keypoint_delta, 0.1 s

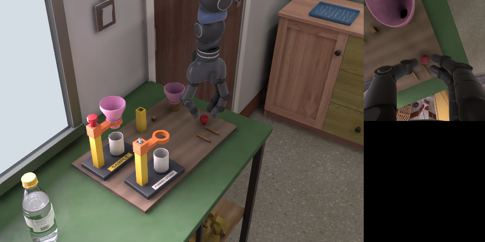R 78 741 1000, 0 100 0, 92 0 38, 29, tips 0 -26 176, 15 25 179, -15 25 178. Base. Camera 804, 1 62 79, 100 -2 0

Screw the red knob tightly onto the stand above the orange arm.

R500515499499499500500499500t500500500i500500500m500500499 B500500500
